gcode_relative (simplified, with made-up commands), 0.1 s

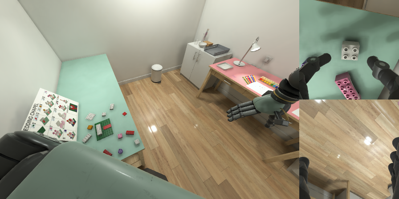R 491 -317 399, 0 0 -100, 0 100 0, 126, tips 0 -75 145, 23 74 147, 0 74 147, -23 74 147. L -32 581 50, 0 0 -100, -78 63 0, 57, tips 0 38 145, 23 -103 129, 0 -37 147, -23 -103 129. Base. Head 20 49. Camera 126 26 799, 62 22 -75, 34 -94 0

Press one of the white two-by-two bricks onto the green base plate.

T2 G91 G1 X-0.2 Y-0.2 Z-7.0 A0.0 B0.0 C0.0 S42.4
T2 M100 (thumb) 0.0 -4.1 0.0
T2 M100 (middle) 0.0 4.2 0.0
